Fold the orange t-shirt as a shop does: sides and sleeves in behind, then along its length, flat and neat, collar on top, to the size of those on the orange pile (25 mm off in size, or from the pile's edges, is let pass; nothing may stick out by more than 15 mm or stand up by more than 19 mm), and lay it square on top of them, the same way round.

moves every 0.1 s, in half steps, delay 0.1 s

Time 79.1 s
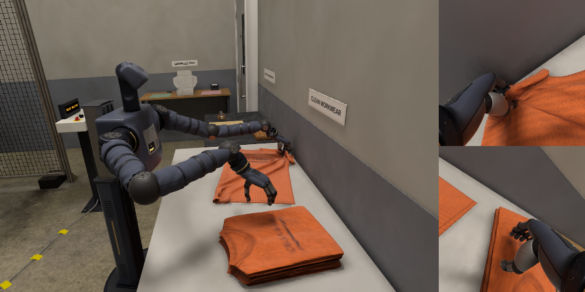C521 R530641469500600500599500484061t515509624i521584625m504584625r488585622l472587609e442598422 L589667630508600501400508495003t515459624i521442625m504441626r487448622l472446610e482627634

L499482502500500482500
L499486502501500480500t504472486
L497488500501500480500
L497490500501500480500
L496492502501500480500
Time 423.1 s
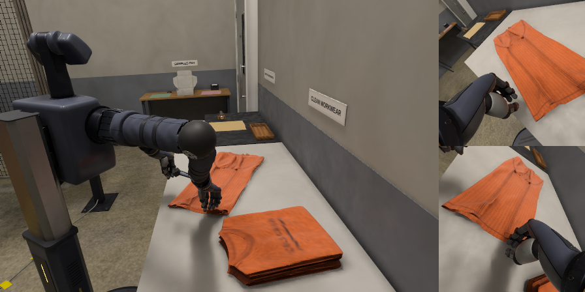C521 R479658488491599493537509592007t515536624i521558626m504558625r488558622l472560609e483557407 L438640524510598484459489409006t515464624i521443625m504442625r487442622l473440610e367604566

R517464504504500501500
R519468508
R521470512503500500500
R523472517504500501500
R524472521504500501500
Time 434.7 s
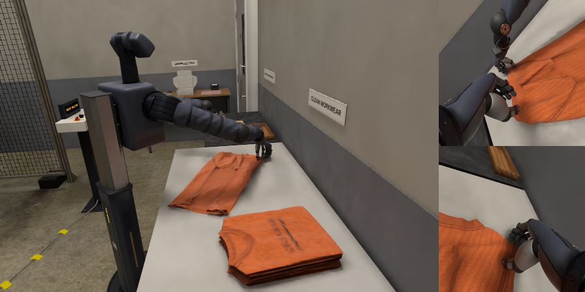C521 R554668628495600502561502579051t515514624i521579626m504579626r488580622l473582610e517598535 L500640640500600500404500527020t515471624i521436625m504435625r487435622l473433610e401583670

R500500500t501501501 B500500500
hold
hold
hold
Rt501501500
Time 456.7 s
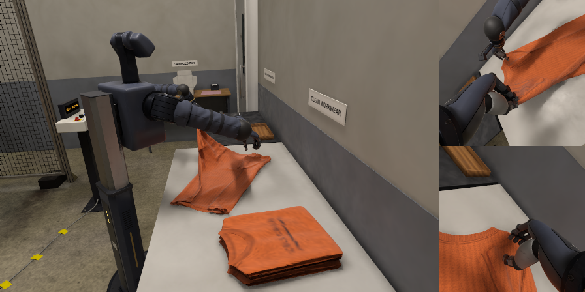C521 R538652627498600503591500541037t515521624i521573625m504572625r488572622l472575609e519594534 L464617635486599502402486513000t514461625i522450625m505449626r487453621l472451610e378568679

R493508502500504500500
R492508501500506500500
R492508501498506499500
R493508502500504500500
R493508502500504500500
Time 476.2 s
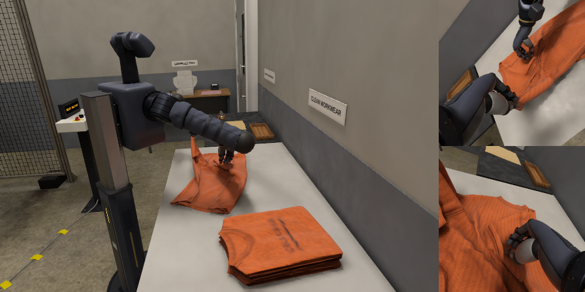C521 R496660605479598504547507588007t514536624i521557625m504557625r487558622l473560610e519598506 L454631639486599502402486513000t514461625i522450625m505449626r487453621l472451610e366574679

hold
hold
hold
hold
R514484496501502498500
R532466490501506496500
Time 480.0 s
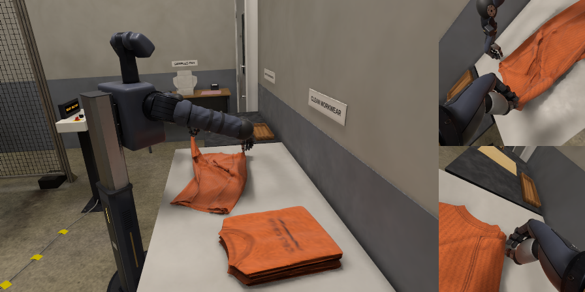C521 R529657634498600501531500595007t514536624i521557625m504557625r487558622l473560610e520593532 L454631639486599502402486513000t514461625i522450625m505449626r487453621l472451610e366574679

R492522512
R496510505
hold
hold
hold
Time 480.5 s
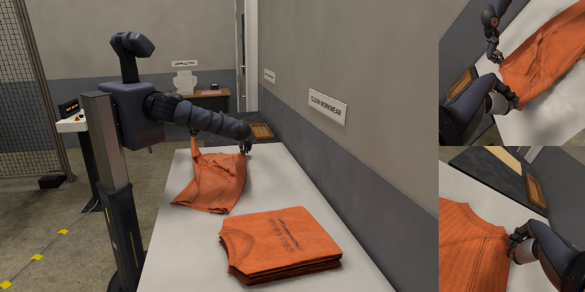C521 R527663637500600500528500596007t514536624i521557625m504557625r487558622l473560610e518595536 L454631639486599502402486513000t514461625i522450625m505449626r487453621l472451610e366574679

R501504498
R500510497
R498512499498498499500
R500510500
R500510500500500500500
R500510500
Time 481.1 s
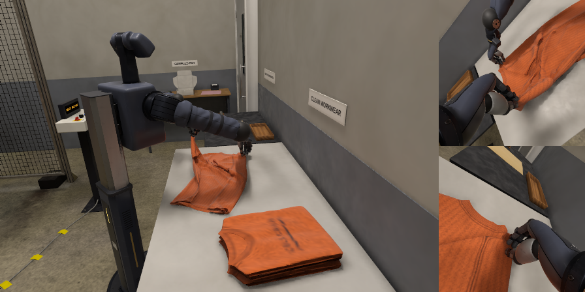C521 R527665637501600500527500596007t514536624i521557625m504557625r487558622l473560610e518596536 L454631639486599502402486513000t514461625i522450625m505449626r487453621l472451610e366574679

R500510500
R500508500
R500508500
R500506500
R498508499i500500501
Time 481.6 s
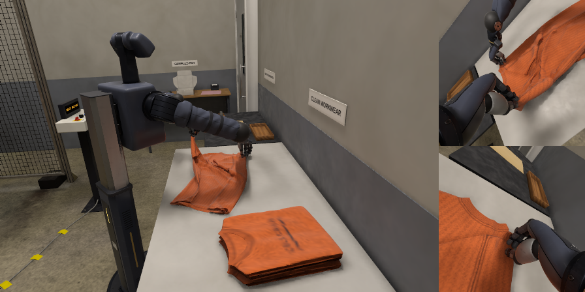C521 R528667637500600500527500596007t514536624i521557625m504557625r487558622l473560610e517597536 L454631639486599502402486513000t514461625i522450625m505449626r487453621l472451610e366574679

R498508499t501500500
R500510500
R500500500
hold
Rt500501500
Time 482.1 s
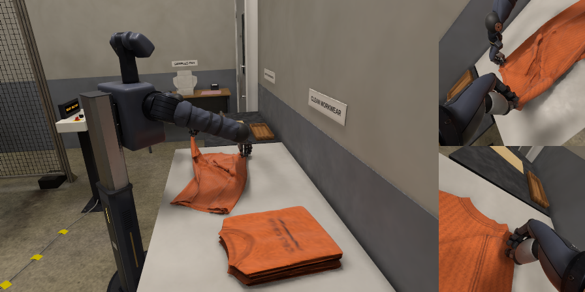C521 R527667637501600500527500596006t515536624i521556626m504557625r487558622l473560610e517597536 L454631638486599502402486513000t514461625i522450625m505449626r487453621l472451610e366574679

hold
Ri501501500
hold
R501504498i501501500
R506504500500502500500
R511504499500504500500
R514504499500506500500i499502500
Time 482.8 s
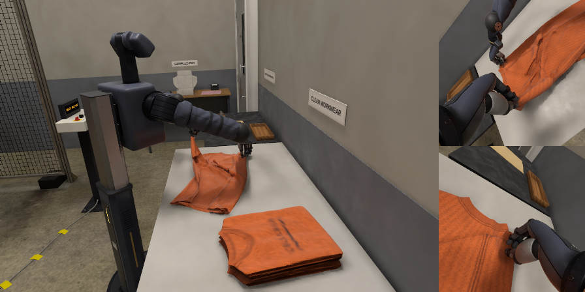C521 R528668637500600500528500596006t515536624i522557625m504557625r487558622l473560610e517597536 L454631639486599502402486513000t514461625i522450625m505449626r487453621l472451610e366574679

R517504499500506500500
R520504498500506500500m501501500
R523504498500506500500
R523504498497508500500
R525504498497508500500
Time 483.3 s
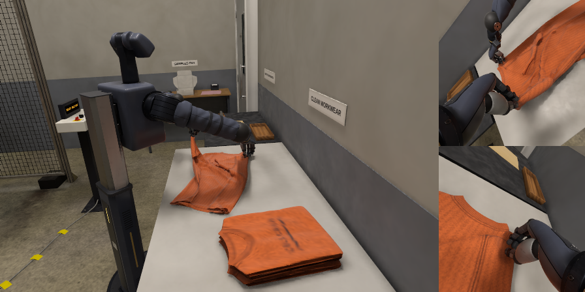C521 R532668637500600501532499595006t515537624i521558625m504557625r487558622l473560610e517597537 L454631639486599502402486513000t514461625i522450625m505449626r487453621l472451610e366574679

R525504498500508500500
R528504498500508500500m499500500
R527504496500508500500m499500501
R527504496500508500500i500501501
R527504499498508499500t499499501
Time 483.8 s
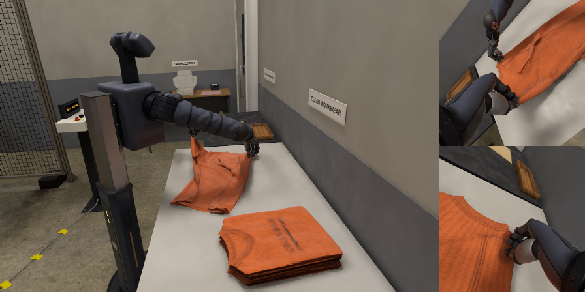C521 R538668636500600500540500592006t515537624i521558625m504557625r487558622l473560610e517597538 L454631639486599502402486513000t514461625i522450625m505449626r487453621l472451610e366574679

R527504499498508499500t499499500
R525506498500508500500m500501500
R525504498500508500500
R524504497500508500500
R523506498500508500500t500501500
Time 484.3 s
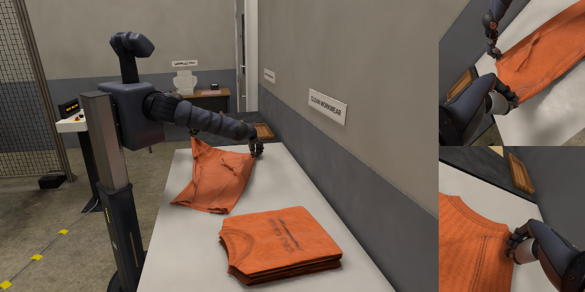C521 R545668636500600500546500589007t515536624i521557625m504557625r487558622l473560610e516596540 L454631639486599502402486513000t514461625i522450625m505449626r487453621l472451610e366574679

R520504498498506499500
R517504499498506499500
R515506497i501502500
R513506498500504500500
hold
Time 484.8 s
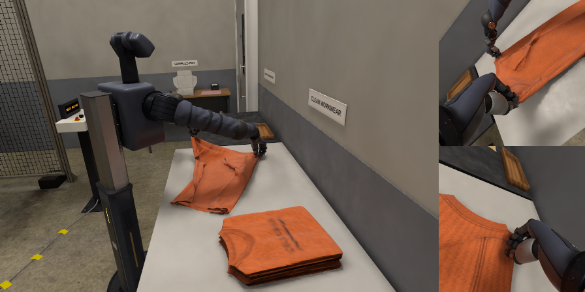C521 R549668636501600500550500586006t515536625i521557625m504557625r487558622l473560610e516596541 L454631639486599502402486513000t514461625i522450625m505449626r487453621l472451610e366574679

hold
hold
Ri500503501
Ri499503501
hold
R501504498t499501500
Ri500502501m500501500
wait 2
R501502498i500503501m500501500r500501500
R503490500t500491500i500512501m501511501r500508500l500509500
R503476500t500486499i500516500m501515500r500511500
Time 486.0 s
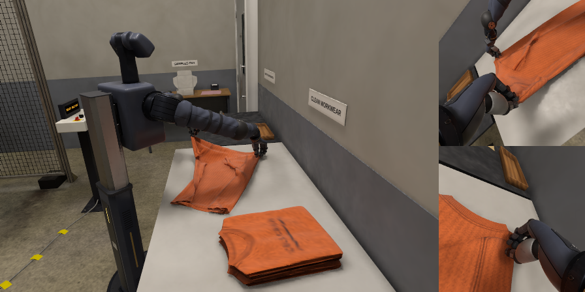C521 R550668636501600500552500586007t515537625i521558626m504558625r487558622l473560610e516596541 L454631639486599502402486513000t514461625i522450625m505449626r487453621l472451610e366574679

R501466498t500488499m500510500r500509500l500509499
R500460500t500495500i500503500m500502500
R496466499i500497500
R488476498500502503500m500498500l500501500
R477480493502508504500
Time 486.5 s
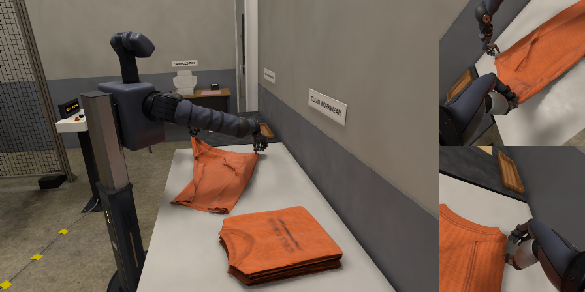C521 R550659636501600500552500586031t515524624i521571626m504569626r487569622l473570609e518592539 L454631639486599502402486513000t514461625i522450625m505449626r487453621l472451610e366574679

R461482491505514507500
R445486485505516510500
R435486481505520510500
R429490479505522507500
R426492479505524507500
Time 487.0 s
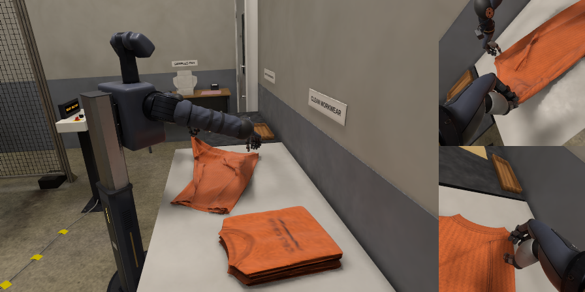C521 R537655633494600504563500578029t515525625i521569626m504568625r487569622l473571609e520593532 L454631639486599502402486513000t514461625i522450625m505449626r487453621l472451610e366574679

R429496482503522505500
R435500484502520504500
R443506483500518503500
R448510485500518500500
R452516486500516500500
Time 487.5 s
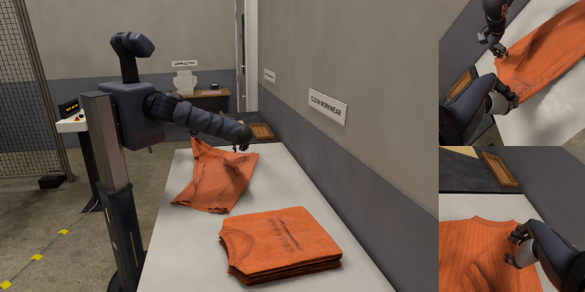C521 R519654628492599509577500563029t515525625i521569626m504568625r487569622l473571609e519597528 L454631639486599502402486513000t514461625i522450625m505449626r487453621l472451610e366574679

R455518488499514502500
R461518488499514502500
R465518489500512500500
R469516490500510500500
R478514492500508500500
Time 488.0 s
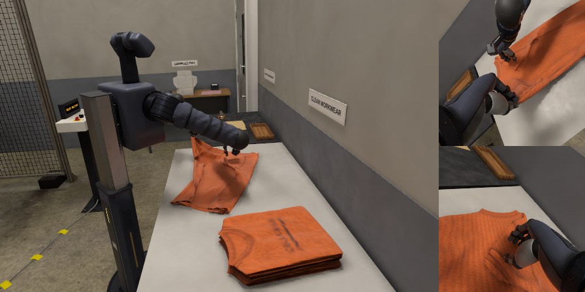C521 R507659624493599511585500552029t515525625i521569626m504568625r487569622l473571609e515603529 L454631639486599502402486513000t514461625i522450625m505449626r487453621l472451610e366574679

R488508495
hold
hold
R492510501498502499500
R483520501
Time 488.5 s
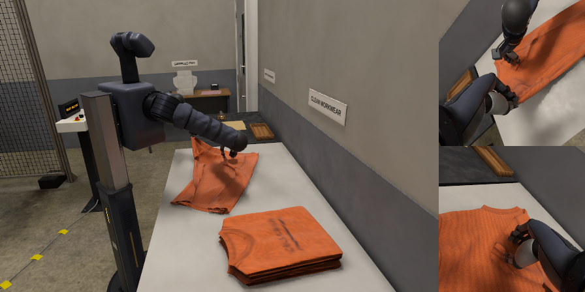C521 R504661623494599511587500549029t515525625i521569626m504568625r487569622l473571609e514605530 L454631639486599502402486513000t514461625i522450625m505449626r487453621l472451610e366574679

R489524501
R497522500
R500518500
R500512500
R498508499
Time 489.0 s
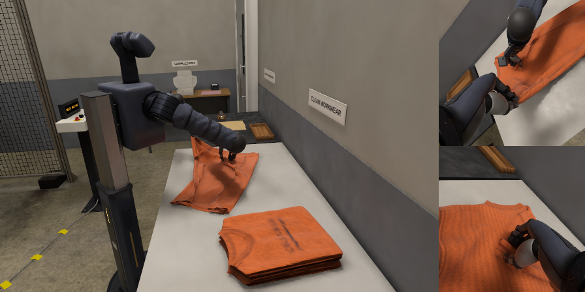C521 R502666623495599510588500548029t515525625i521569626m504568625r487569622l473571609e512608531 L454631639486599502402486513000t514461625i522450625m505449626r487453621l472451610e366574679

R498508499
hold
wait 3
R500502500m499500500
R500504500t501501500
R500504500
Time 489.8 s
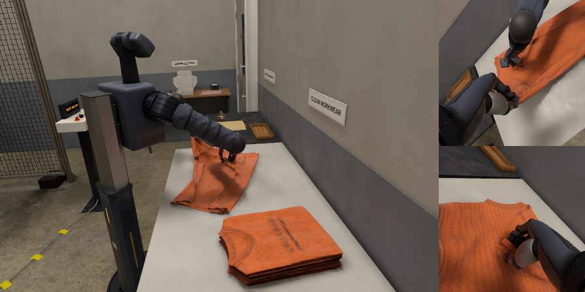C521 R502668623495599510588500548029t515525625i521569626m504568625r487569622l473571609e512608531 L454631639486599502402486513000t514461625i522450625m505449626r487453621l472451610e366574679

R500504500
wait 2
Rm500501501
R500506500
Ri500500499
R498504499499500502500
Rm501502501
hold
Rt500490499i500508500m501511500r500509500l500508500
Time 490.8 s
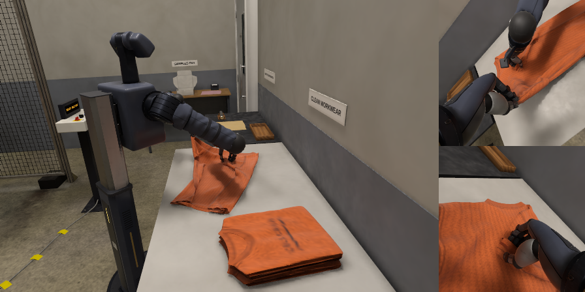C521 R502668623495599510588500548028t515526625i521568625m504568625r487569622l473571609e512608531 L454631639486599502402486513000t514461625i522450625m505449626r487453621l472451610e366574679

R497504497t500480499i500516501m500519500r500517500l500514500
R495504496t500478499m500522500r501519499
R495504496t500482498m500519499r501515499
R495504496t500496500i500504499m500513499r501510499l500503500
R497504497t500503501i500501500m499506500r500499500l500500501
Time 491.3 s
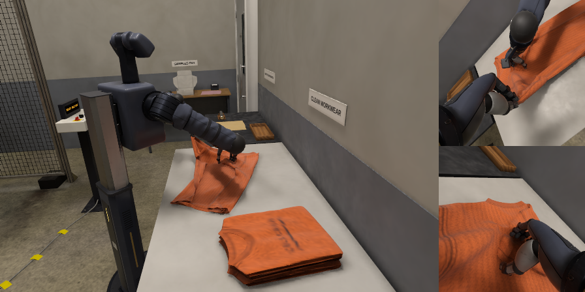C521 R501668623494599510588500548069t515503623i521584626m505589624r488589621l473585609e512609531 L454631639486599502402486513000t514461625i522450625m505449626r487453621l472451610e366574679

R497504497t500516501i500494500m499495501r499491501l500497500
R494502498t500502501i500499501m499496502r499496501l500501500
R493504496t500501500m500495501r500498500
R493504496t500503500i500498500m500499501r500496500l500499500
R494504495t500515499i500492499m500496500l500496500
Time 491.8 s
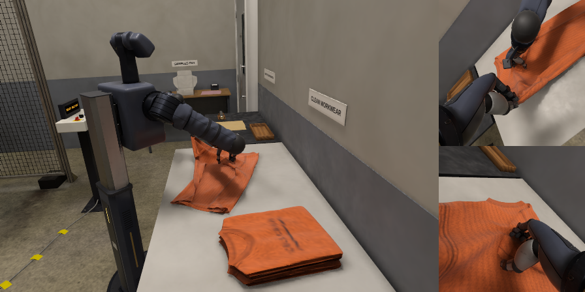C521 R500668622495599510588500548062t515510625i521584626m504589625r487585622l472586609e512609531 L454631639486599502402486513000t514461625i522450625m505449626r487453621l472451610e366574679

R494506495t501522497i500488498m500494500r500495500
Rt501515498i500491499m500494500r500496500l500497500
R497504497t500506499i500494499m500494500r500493500l500494500
Rt499498501i500497500m500494500r500493500l500493500
Rt499496501r500493500l500494500
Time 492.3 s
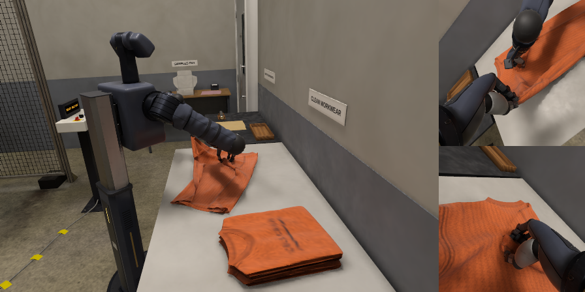C521 R499668622495599510588500548033t516529623i521572624m504582624r488577622l472578609e511609531 L454631639486599502402486513000t514461625i522450625m505449626r487453621l472451610e366574679

R498504499t500496501i500500501l500496500
Rm500498501r500497500l500497500
Rt500497501r500498500
Rr500498500
Rr500498500l500499500
R498494499m500499500r500498500
R498474499l500499500
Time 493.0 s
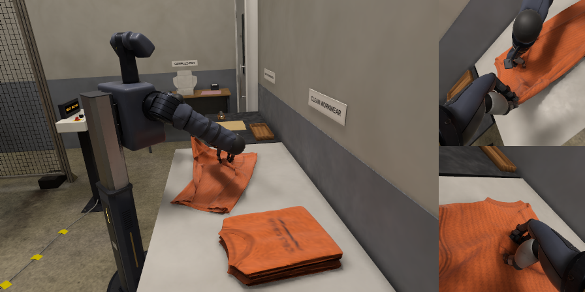C521 R499668621495599510588500548037t515523624i521571625m504578625r488570622l472572609e511609531 L454631639486599502402486513000t514461625i522450625m505449626r487453621l472451610e366574679

R501456498m500499500l500499500
R504446498500498500500t500495500i500505500m500499500r500508500l500507500
R516446493502492501500t500487500i500513500m500507500r500512500l501513500
R537448484502484501500t500487500r500512500
R559450471502476501500r500509500
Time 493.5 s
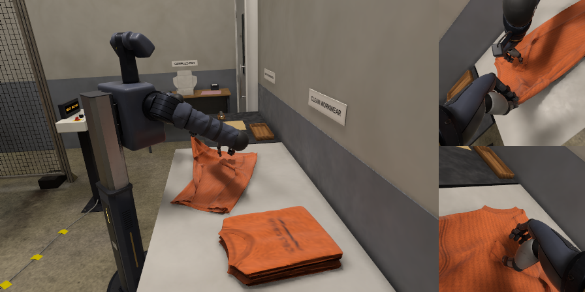C521 R500657621494599510586500550044t515518624i521576625m504578625r488576622l472578610e515604529 L454631639486599502402486513000t514461625i522450625m505449626r487453621l472451610e366574679

R578454461503472503500l500504500
R587458456503472503500
R586464455502474501500
R583470455502478501500
R580474455502484501500
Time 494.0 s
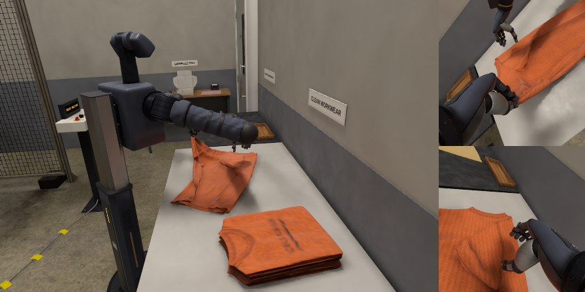C521 R523644609490599510570500572060t515509624i521584625m504584625r488584622l473587610e523589509 L454631639486599502402486513000t514461625i522450625m505449626r487453621l472451610e366574679

R578478454500486500500
R574480453500488500500
R570484454500490500500
R565488458500492500500
R554494464500494500500
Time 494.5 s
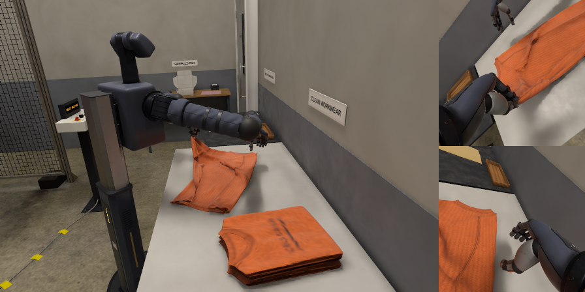C521 R544638596488599509561500579060t515509624i521584625m504584625r488585622l473587610e523580495 L454631639486599502402486513000t515461625i522450625m505449626r487453621l472451610e366574679

R543498471500496500500
R531498479
hold
hold
hold
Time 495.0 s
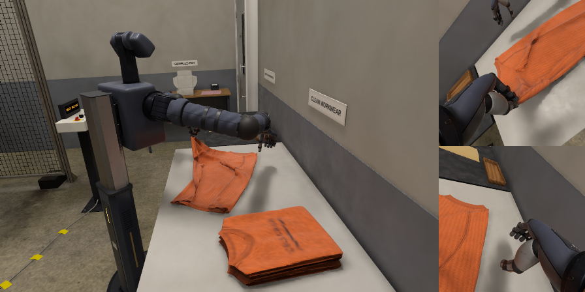C521 R552638591488599508559500581060t515509624i521584625m504584625r488584622l473587610e522578491 L454631639486599502402486513000t515461625i522450625m505449626r487453621l472451610e366574679

hold
R502500491 L507492498
R504498485 L514482496
R507496480 L518476494501502498500
R508496475 L521472494500502497500
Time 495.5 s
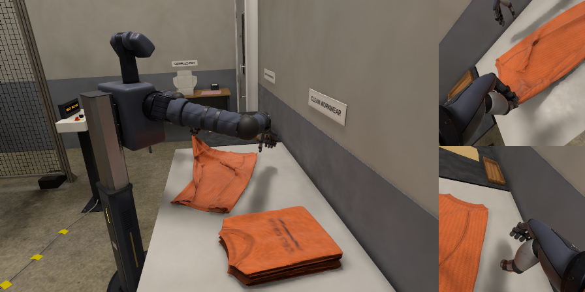C521 R553637589488599508559500581060t515509624i521584625m504584625r488584622l473587610e521578489 L456628638486599502402486514000t515461625i522450625m505449626r487453621l472451610e368573679

R509494471498502499500 L524472494498502499500
R510494467 L526470494500504497500
R510494467 L532468490498504496500
R511494465 L536470488498504496500
R513492463500502500500 L539472488500506494500
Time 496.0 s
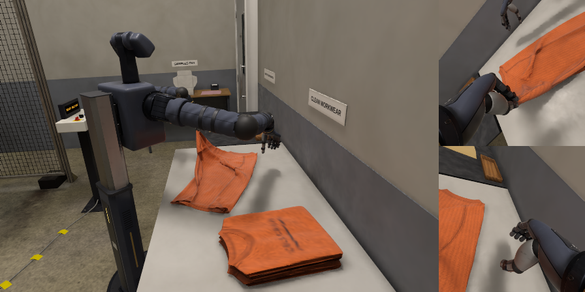C521 R555636581489599508560501580060t515509624i521584625m504584625r488584622l473587610e519576483 L463621636489599502402489516000t515461625i522450625m505449626r487453621l472451610e374571679

R511492465 L542474488500506494500
R510494467 L546476486498506493500
R510494467500502500500 L550478484498508490500
R510494469 L553482484498510490500e538492493
R509496474 L554486483498510490500e539494491
